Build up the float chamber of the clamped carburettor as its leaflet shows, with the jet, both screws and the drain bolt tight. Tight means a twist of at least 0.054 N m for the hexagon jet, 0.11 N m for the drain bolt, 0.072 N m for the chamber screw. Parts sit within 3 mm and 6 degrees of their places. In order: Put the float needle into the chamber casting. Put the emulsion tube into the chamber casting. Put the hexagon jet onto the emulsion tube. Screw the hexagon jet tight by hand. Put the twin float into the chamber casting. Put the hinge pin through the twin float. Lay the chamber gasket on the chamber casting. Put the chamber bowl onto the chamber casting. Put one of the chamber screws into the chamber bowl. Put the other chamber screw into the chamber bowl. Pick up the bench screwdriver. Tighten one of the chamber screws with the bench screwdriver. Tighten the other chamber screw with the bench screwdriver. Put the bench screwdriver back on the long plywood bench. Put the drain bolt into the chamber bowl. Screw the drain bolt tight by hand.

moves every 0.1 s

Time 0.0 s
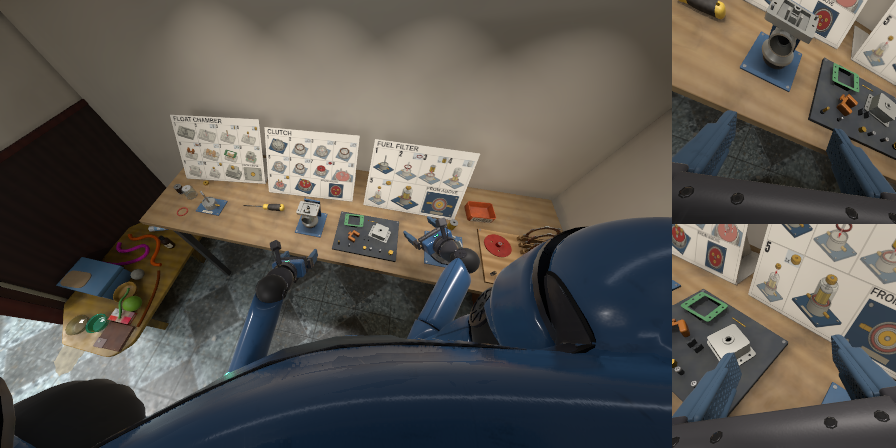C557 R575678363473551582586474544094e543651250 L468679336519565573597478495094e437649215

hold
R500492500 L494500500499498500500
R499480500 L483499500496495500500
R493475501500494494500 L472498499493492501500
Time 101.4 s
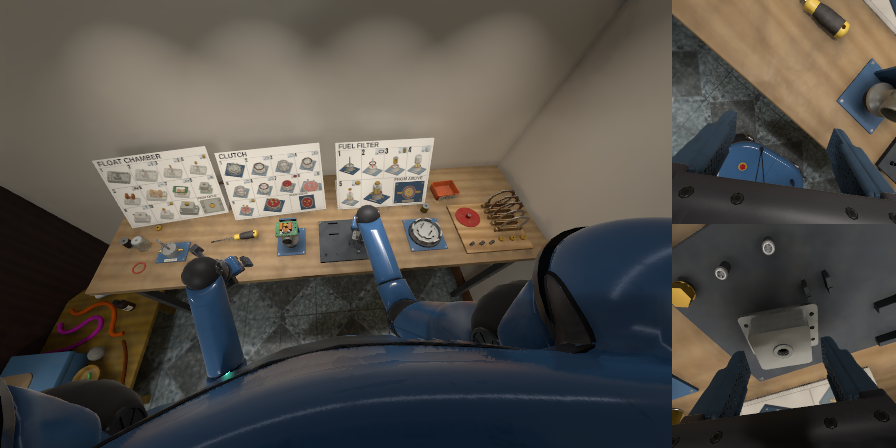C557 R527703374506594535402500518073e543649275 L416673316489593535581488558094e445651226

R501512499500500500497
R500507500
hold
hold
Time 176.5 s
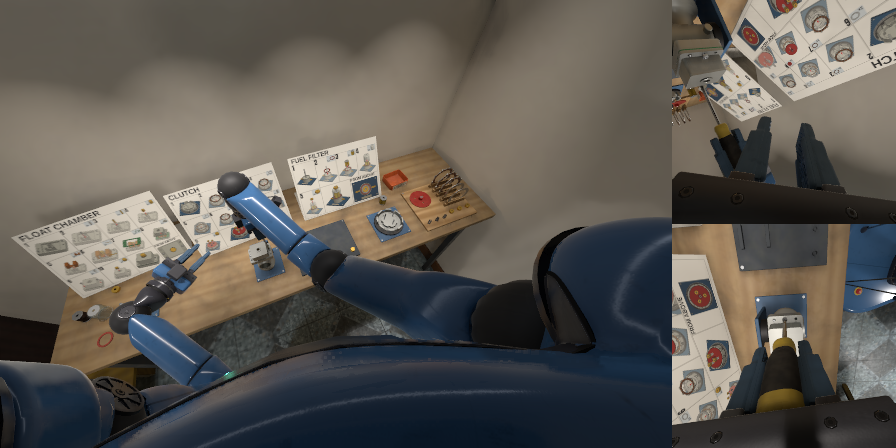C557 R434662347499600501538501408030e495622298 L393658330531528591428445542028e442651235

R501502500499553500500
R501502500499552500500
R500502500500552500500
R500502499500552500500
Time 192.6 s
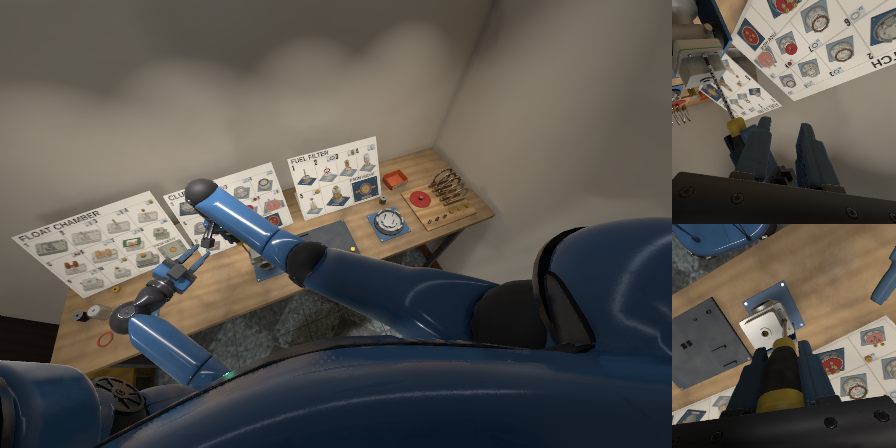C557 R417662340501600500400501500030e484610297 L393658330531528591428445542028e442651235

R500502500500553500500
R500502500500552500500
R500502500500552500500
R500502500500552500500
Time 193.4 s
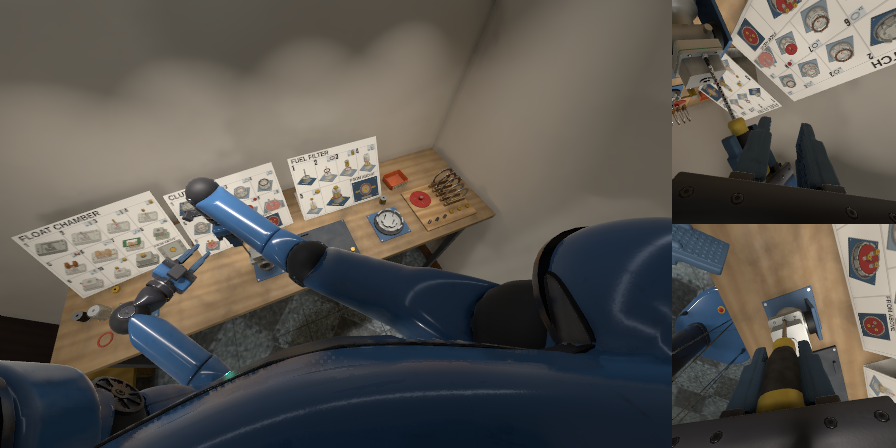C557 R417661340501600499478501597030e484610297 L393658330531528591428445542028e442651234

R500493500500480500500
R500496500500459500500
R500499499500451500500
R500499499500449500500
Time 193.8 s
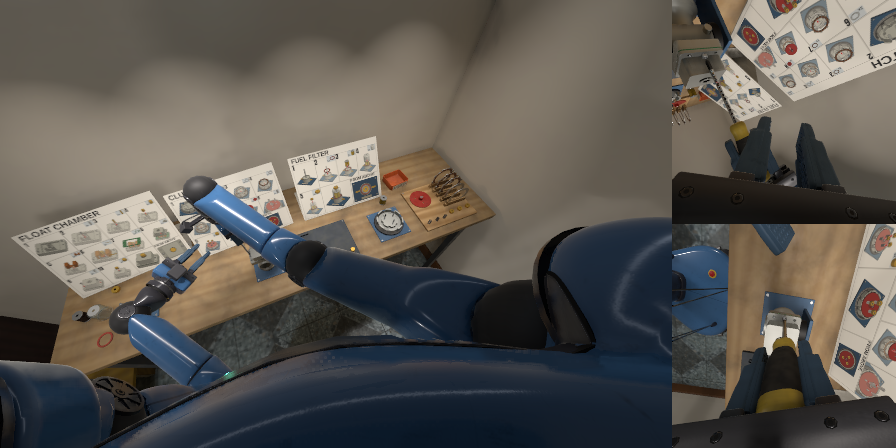C557 R417660340501600500426501568030e484610297 L393658330531528591428445542028e442651234

R501499500500448500500
R501500500500448500500
R500500500500449500500
R500499500500449500500
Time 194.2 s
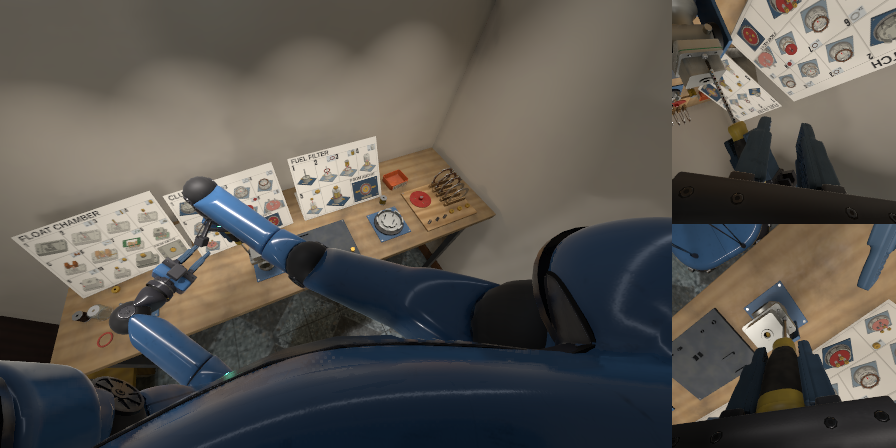C557 R417660340501600500400501496030e484610297 L393658330531528591428445542028e442651234

R500499500500448500500
R500500500500448500500
R500500500500449500500
R501499500500449500500
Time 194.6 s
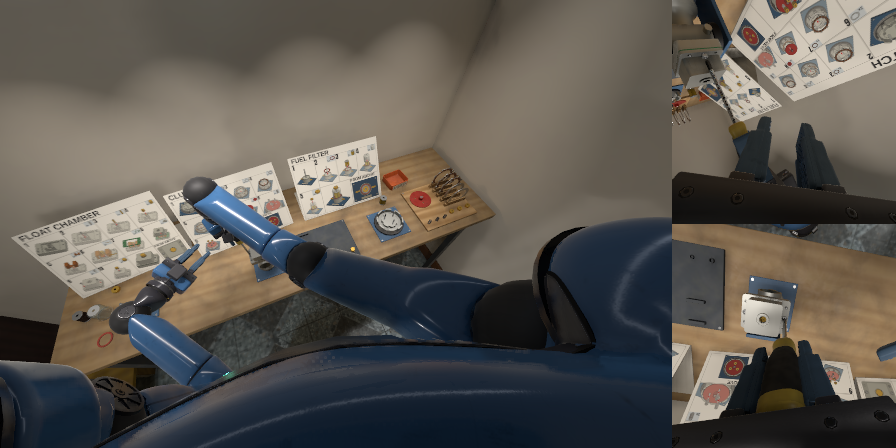C557 R417660340500600501432501426030e484611297 L393658330531528591428445542028e442651234

R500499500500449500500
R500500500500448500500
R500500500500448500500
R501500500500449500500
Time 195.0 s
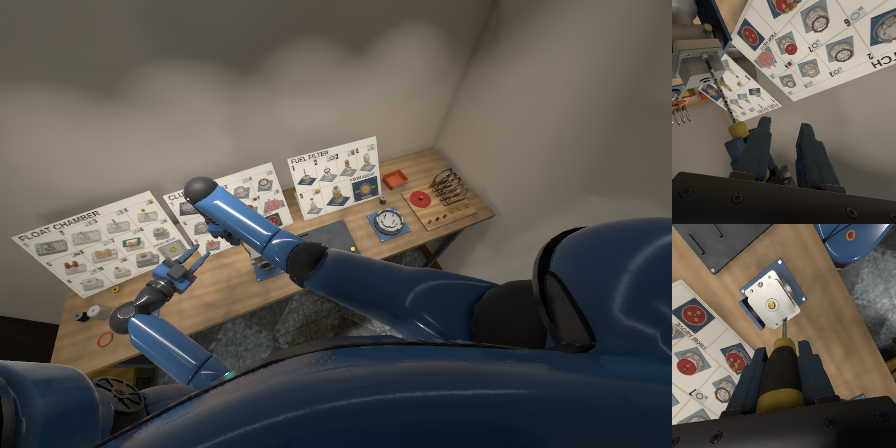C557 R417660340500600501504501400030e484611297 L393658330531528591428445542028e442651234

R500499499500449500500
R500499499500448500500
R500499499500448500500
R500500500500449500500
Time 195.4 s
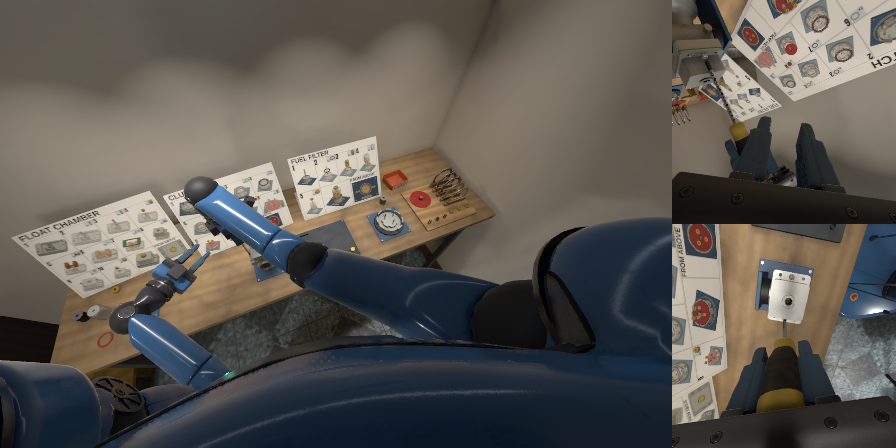C557 R417660340499600500574500432030e484611297 L393658330531528591428445542028e442651234

R500500500500449500500
R500499500500448501500
R500499500500448501500
R501499500500452500500
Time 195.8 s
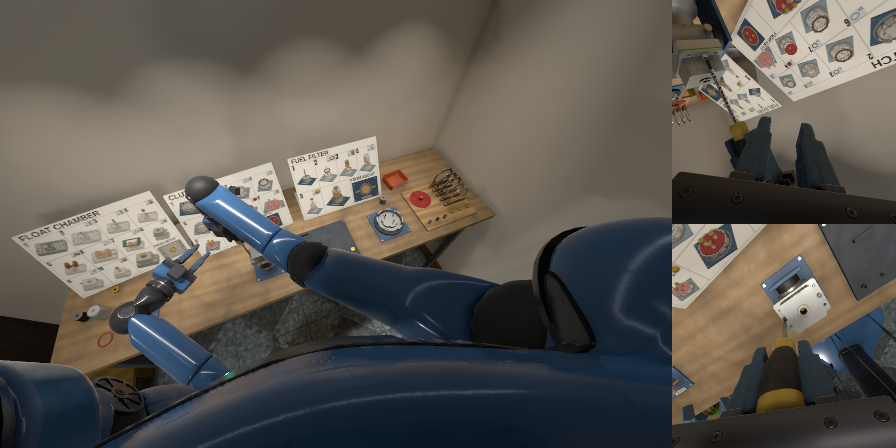C557 R417660340499600499600501504030e485611297 L393658330531528591428445542028e442651234

R501499500500470500500
hold
R500500499
hold
hold
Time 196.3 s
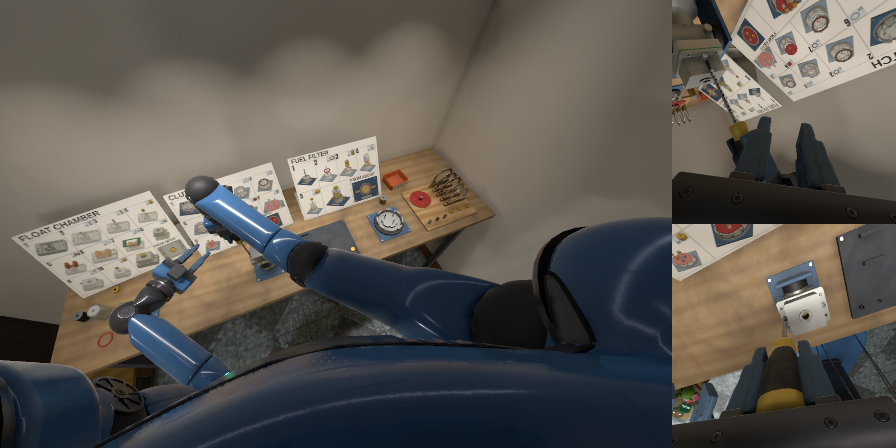C557 R417660340499600499598501521030e484611297 L393658330531528591428445542028e442651234

hold
R500502500
R500504500501499500500
R500505500
R500504500500504500500
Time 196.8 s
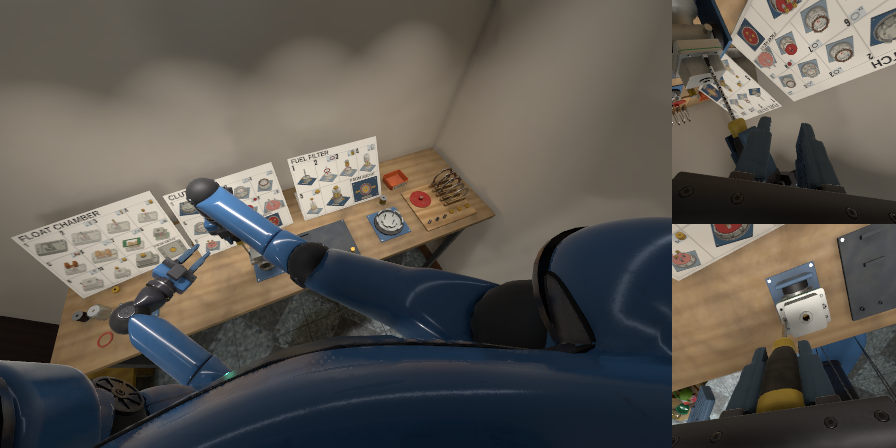C557 R417661340499600500598501522030e484611297 L393658330531528591428445542028e442651234

R500503500500522500500
R500502500500541500500
R500502500500550500500
R500502500500552500500
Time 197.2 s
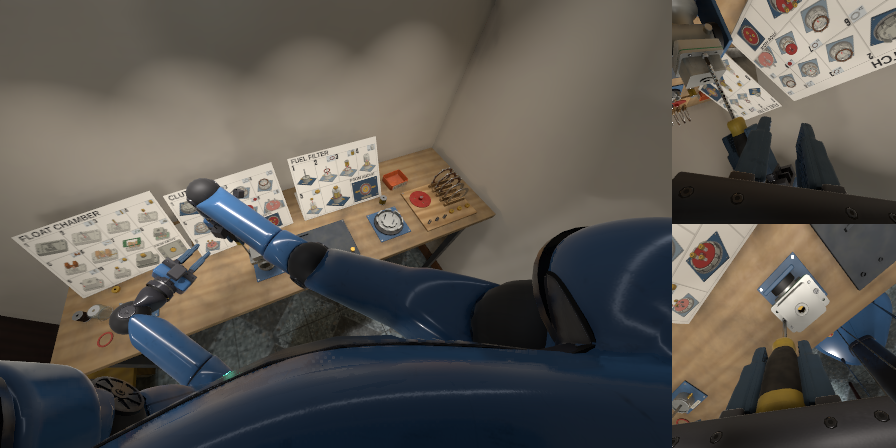C557 R417662340499600500596501471030e484611297 L393658330531528591428445542028e442651235

R501502500500552500500
R501502500500552500500
R500502500500553500500
R500502500500553500500
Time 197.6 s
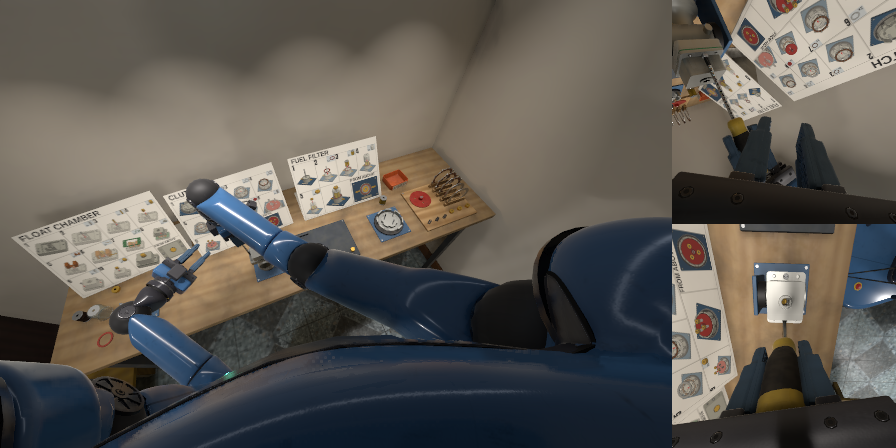C557 R417662340499600501555501417030e484611297 L393658330531528591428445542028e442651235

R500502500500552500500
R501502500500552500500
R501502500500552500500
R501502500500552500500
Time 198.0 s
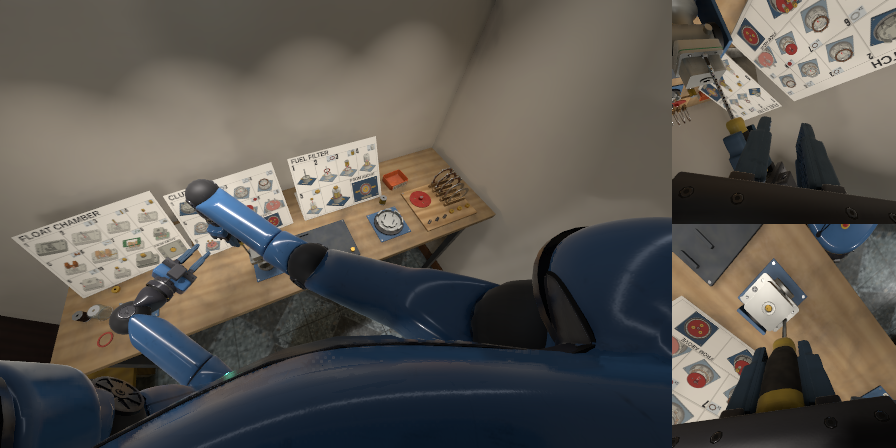C557 R417662340500600501480501402030e484611297 L393658330531528591428445542028e442651235

R500502500500552500500
R500502500500552500500
R501502500500552500500
R501502500500553500500
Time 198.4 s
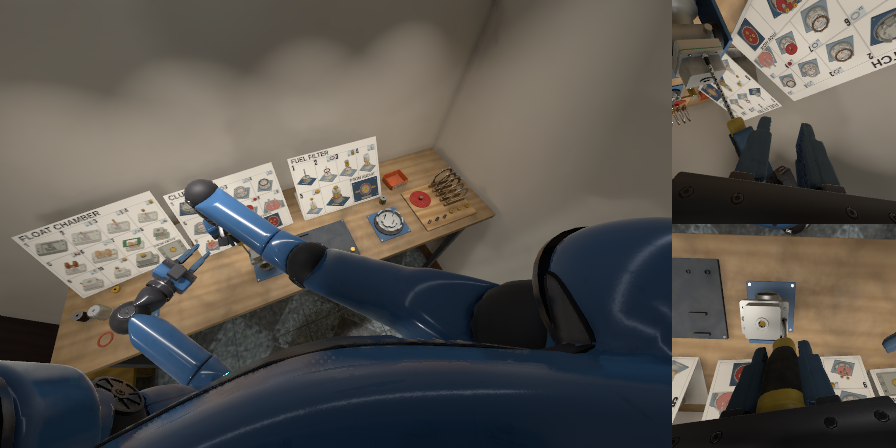C557 R417662340501600501412501453030e484611297 L393658330531528591428445542028e442651235

R501502500500553500500
R501502500500552500500
R501502500500552500500
R500502500500552500500
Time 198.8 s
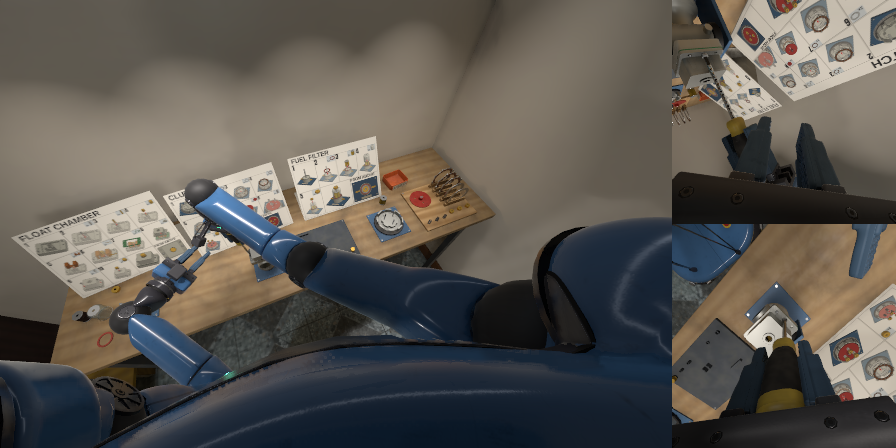C557 R417662340501600500402501520030e484610297 L393658330531528591428445542028e442651235

R500502500500552500500
R500502500500552500500
R500502500500553500500
R500501500500549500500
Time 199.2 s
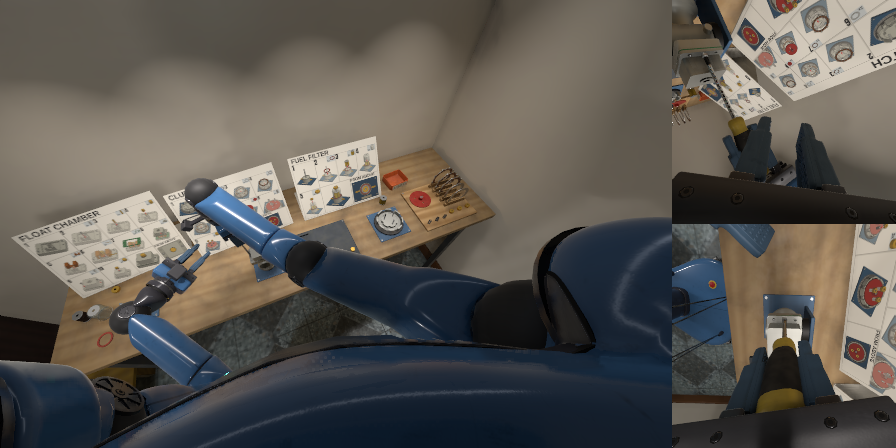C557 R417662340501600500445501583030e484610297 L393658330531528591428445542028e442651235

R501498500500530501500
R501494500500507501500
R500493500500480500500
R500496500500459500500
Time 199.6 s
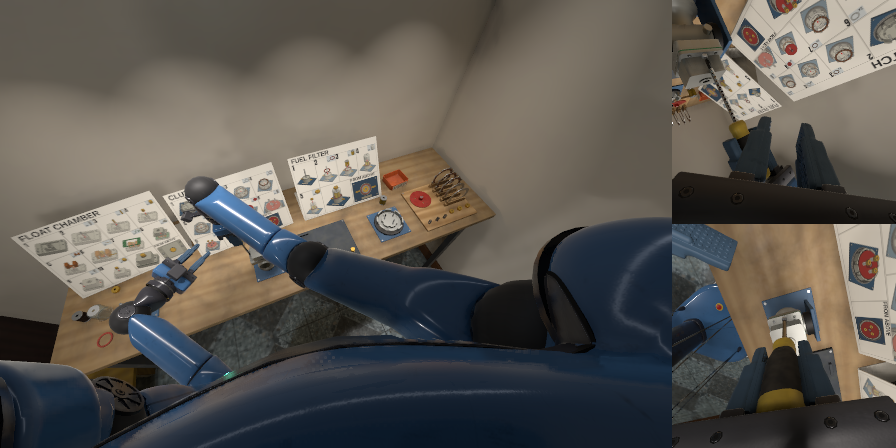C557 R418660340500600499465501594030e484610297 L393658330531528591428445542028e442651234

R500499499500451500500
R500499500500449500500
R500499500500448500500
R500499500500449500500
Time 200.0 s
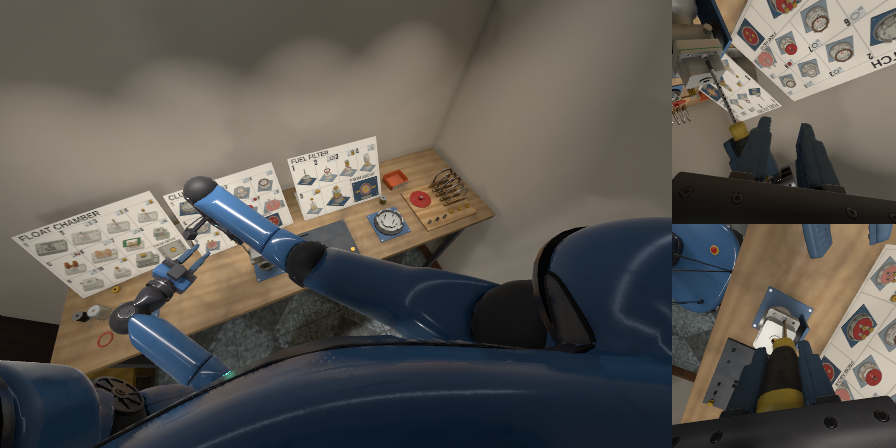C557 R417660340501600500410501543030e484610297 L393658330531528591428445542028e442651235

R501500500500449500500
R501500500500449500500
R500500500500449500500
R500499500500448500500
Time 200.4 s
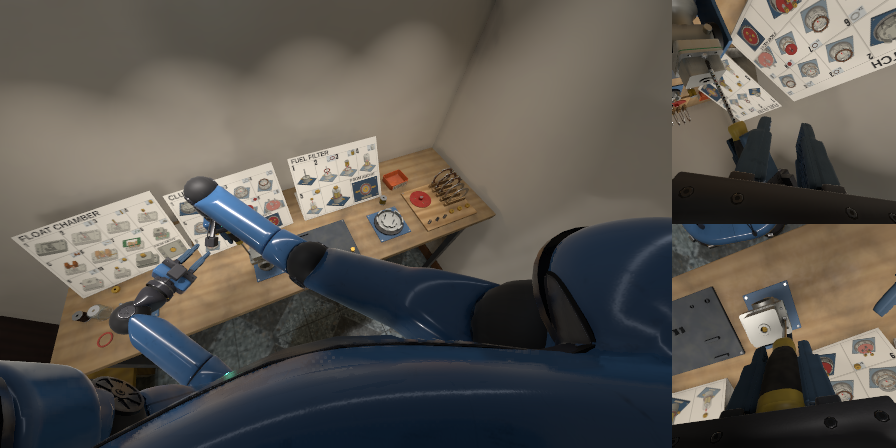C557 R417660340500600500406501467030e484611297 L393658330531528591428445542028e442651234

R500499499500448500500
R500500500501449500500
R500500500501449500500
R500499500500448500500
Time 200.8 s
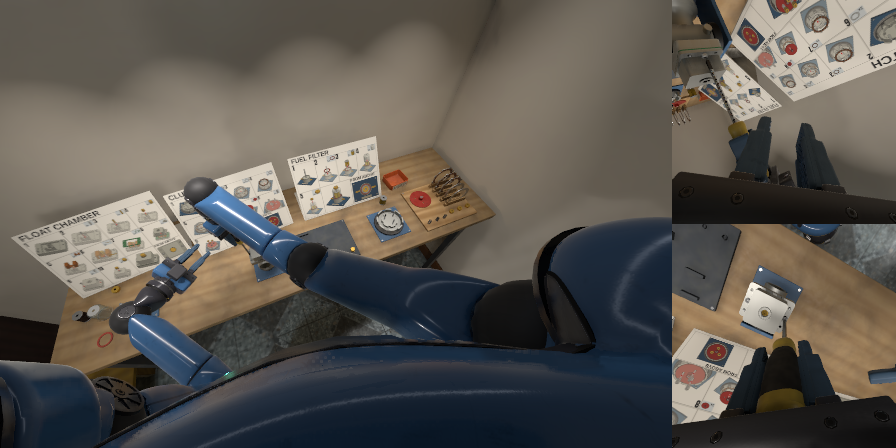C557 R417660340500600501456501410030e484611297 L393658330531528591428445542028e442651234

R500499499500448500500
R500499500500448500500
R500500500500448500500
R500499500500449500500
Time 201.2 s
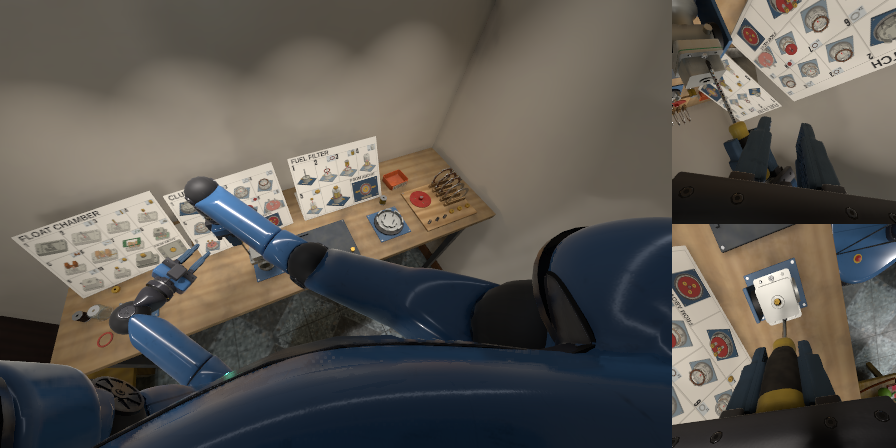C557 R417660340499600500533501406030e484611297 L393658330531528591428445542028e442651234

R501500499500449500500
R501500499501448500500
R500499500501448500500
R500499500500449500500
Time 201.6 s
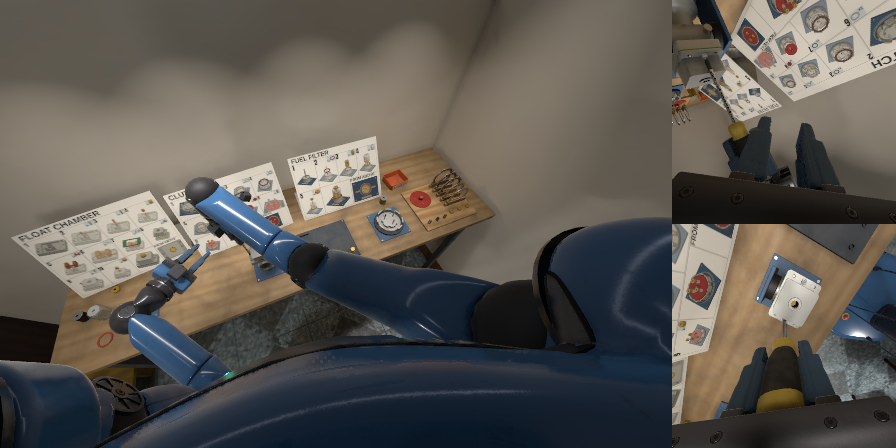C557 R417660340499600500590501457030e485611297 L393658330531528591428445542028e442651234

R500499500500449500500
R500500500500452500500
R500499500500470500500
R500499499500489500500
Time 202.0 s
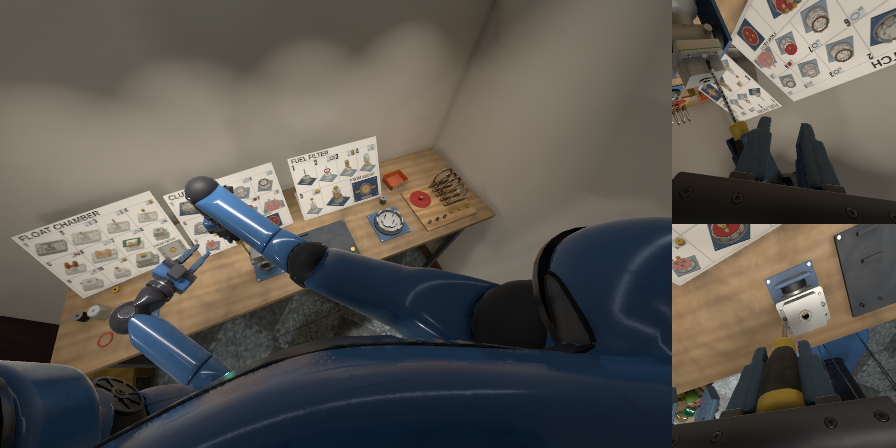C557 R417660340499600500598501520030e484611297 L393658330531528591428445542028e442651234

hold
hold
R501502500
R501505500
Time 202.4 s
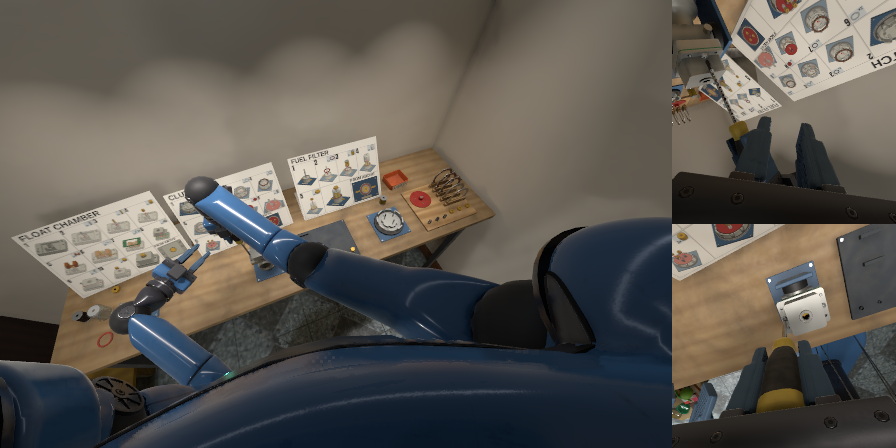C557 R417660340499600500598501521030e484611297 L393658330531528591428445542028e442651235

R500506500
R500504500500504500500
R500502500500522500500
R500502500500541500500
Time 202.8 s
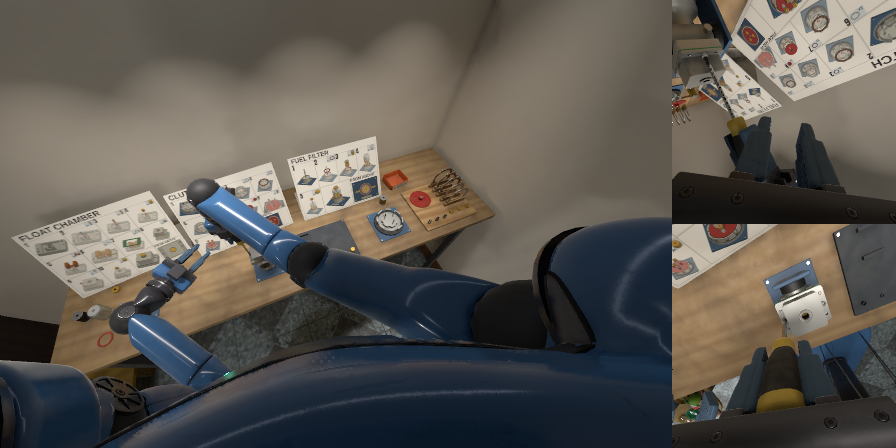C557 R417662340499600500600501507030e484611297 L393658330531528591428445542028e442651235

R500502500500550500500
R500502500500552500500
R500502500500552500500
R501502500500552500500
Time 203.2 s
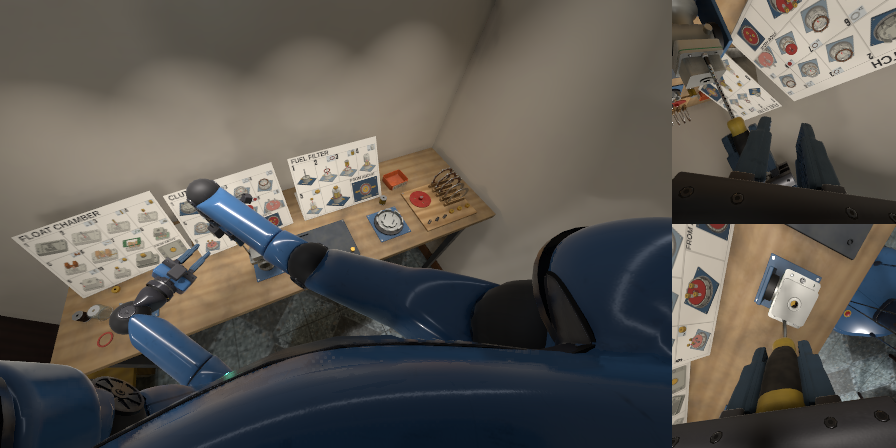C557 R417662340499600500583501444030e484611297 L393658330531528591428445542028e442651235

R501502500500552500500
R500502500500553500500
R500502500500553500500
R500502500500552500500
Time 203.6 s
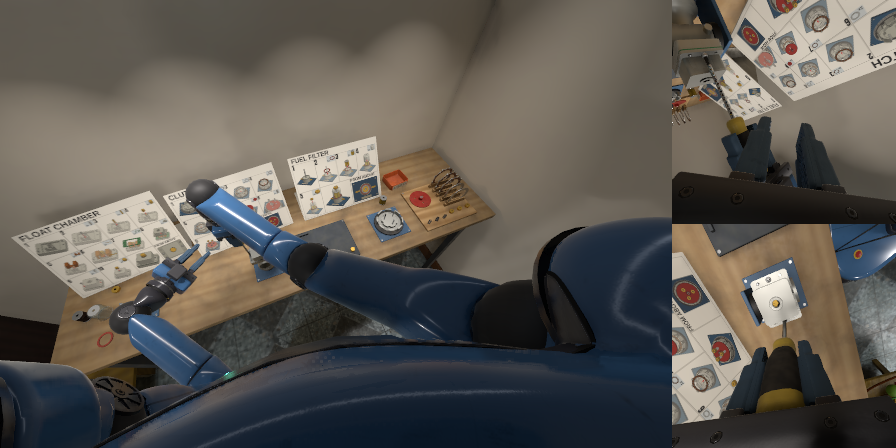C557 R417662340500600501519501402030e484611297 L393658330531528591428445542028e442651235

R501502500500552500500
R501502500500552500500
R501502500500552500500
R500502500500552500500
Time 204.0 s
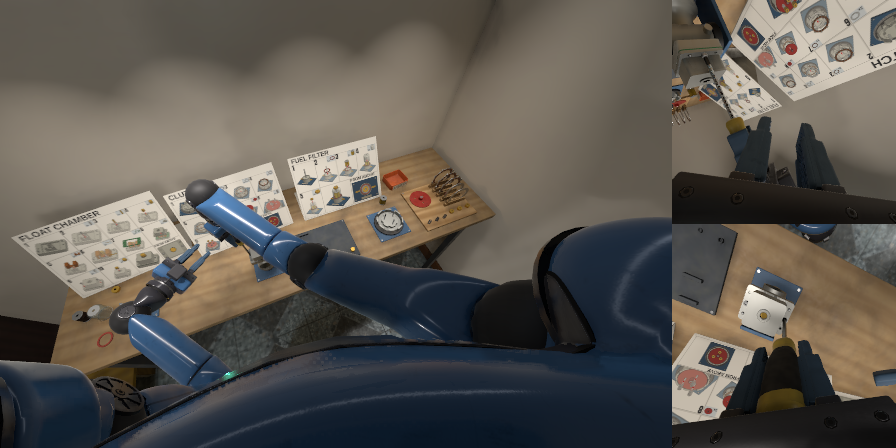C557 R417662340500600501436501423030e484611297 L393658330531528591428445542028e442651235

R500502500500552500500
R500502500500552500500
R501502500500553500500
R501502500500553500500
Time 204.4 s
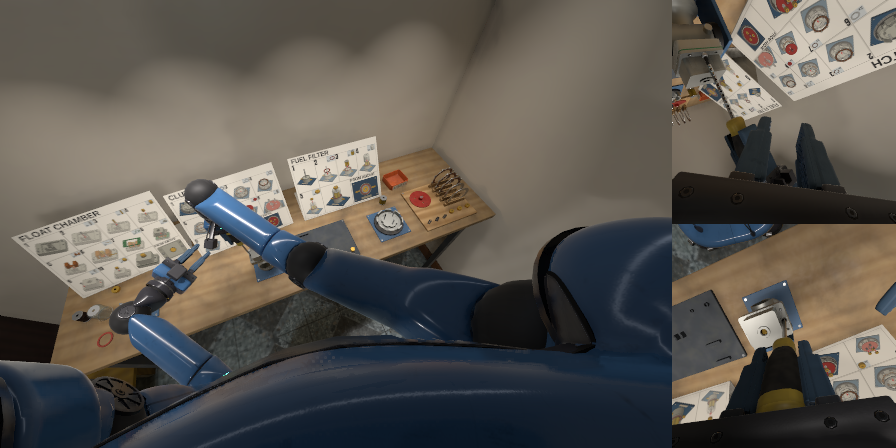C557 R417662340501600501400501491030e484610297 L393658330531528591428445542028e442651235

R501502500500552500500
R501502500500552500500
R500502500500552500500
R500502500500552500500
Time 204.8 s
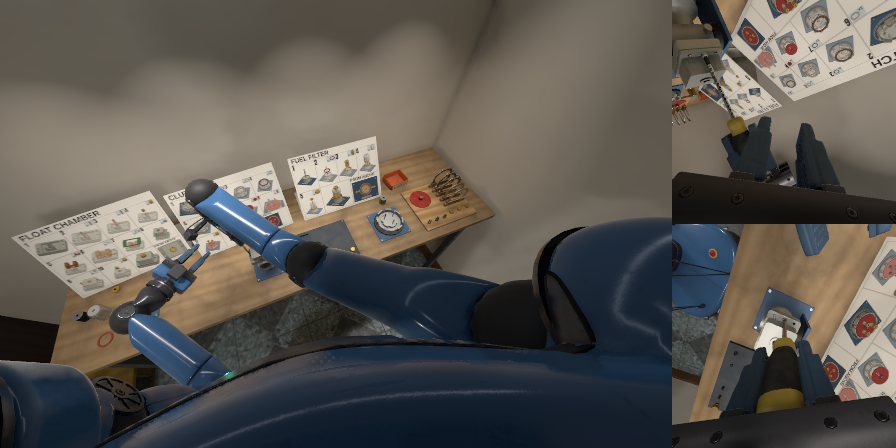C557 R417662340501600500417501556030e484610297 L393658330531528591428445542028e442651235

R500502500500553500500
R500502500500549500500
R501498500500530500500
R501494500500507500500
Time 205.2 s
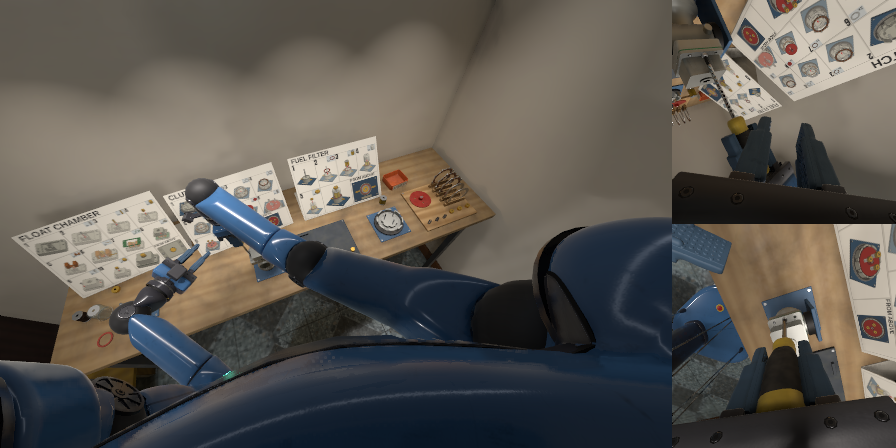C557 R417662340501600499477501597030e484610297 L393658330531528591428445542028e442651235

R500493500500481500500
R500496499500460500500
R500499499500450500500
R500499500500448500500
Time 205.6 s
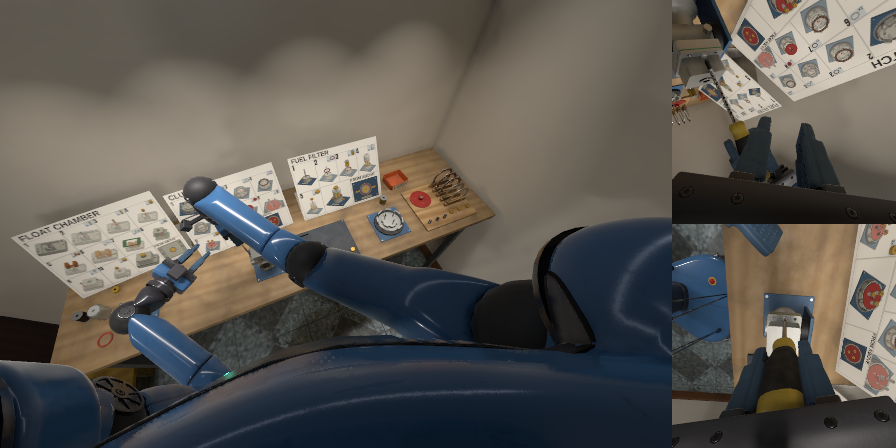C557 R417660340501600500433501574030e484610297 L393658330531528591428445542028e442651234

R500499500500449500500
R500499500500449500500
R501500500500449500500
R501500500500449500500
